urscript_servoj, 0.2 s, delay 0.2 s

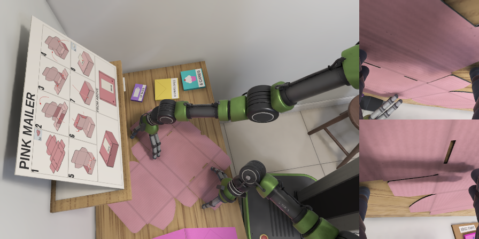R joints 5 32 46 4 -33 -135, 754 -204 841, 27 48 -83, -78 62 10, 126, tips 0 -75 145, 12 74 147, -12 74 147. L joints -45 -2 94 -45 -84 -47, 474 -26 841, 50 -25 -83, 30 95 -11, 126, tips 0 77 145, 12 -74 147, -12 -74 147. Torso joints 698. Base. Camera 534 203 1966, 6 -43 -90, -100 -2 -5
servoj([0.0861, 0.5583, 0.8051, 0.0665, -0.5720, -2.3558]) # right
rq_move(0) # right
set_thumb([0.000, -0.075, 0.145]) # right
set_index([0.012, 0.074, 0.147]) # right
set_middle([-0.012, 0.074, 0.147]) # right
servoj([-0.7815, -0.0393, 1.6338, -0.7810, -1.4716, -0.8235]) # left
rq_move(0) # left
set_thumb([0.000, 0.077, 0.145]) # left
set_index([0.012, -0.074, 0.147]) # left
set_middle([-0.012, -0.074, 0.147]) # left
set_torso([0.698])
set_base([0.000, 0.000, 0.0000])

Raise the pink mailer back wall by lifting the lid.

servoj([0.1194, 0.4839, 0.9319, 0.0817, -0.6392, -2.3770]) # right
set_thumb([0.000, -0.075, 0.146]) # right
servoj([-0.7884, -0.0473, 1.6457, -0.7674, -1.4783, -0.8176]) # left
set_thumb([0.000, 0.074, 0.146]) # left
